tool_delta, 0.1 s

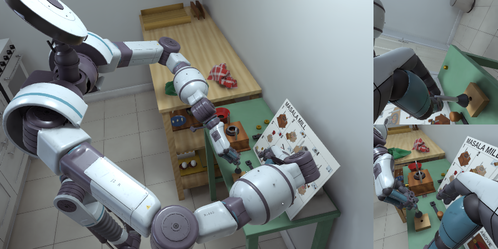R 178 920 826, -53 82 20, 36 0 93, 119, tips 21 -14 152, 30 130 154, 6 130 154. L 106 988 951, 62 78 -7, -3 11 99, 0, tips 21 -45 153, 25 -70 154, 9 -54 86. Base. Camera 1111, -7 63 77, 99 11 0

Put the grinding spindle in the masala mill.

R501500500500500500500t500500500i500500500m500500500 L513538463499500499500t501486495i502515495m500500496 B500500500
